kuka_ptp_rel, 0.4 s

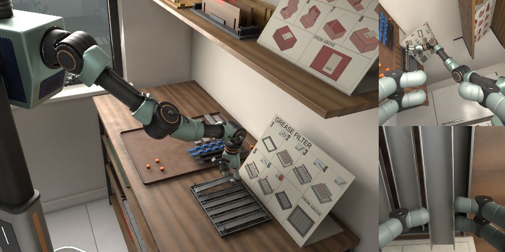R joints 7 49 46 55 -67 -81, 363 -665 30, 4 0 -100, 68 73 3, 23, tips 0 -21 130, 12 19 130, -12 19 130. L joints -12 14 122 100 -80 87, 355 46 359, 6 -100 -2, -38 -4 92, 33, tips 0 26 129, 12 -24 130, -12 -25 131. Torso joints 908. Base. Camera -721 -909 974, 79 31 -53, 38 -93 2

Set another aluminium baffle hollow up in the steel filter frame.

R: PTP_REL {A1 0.21, A2 -0.45, A3 -0.77, A4 -0.20, A5 0.88, A6 -0.53}
R: GRIP(8.1)
L: PTP_REL {A1 0.00, A2 -0.11, A3 -0.06, A4 -0.08, A5 -0.07, A6 -0.04}
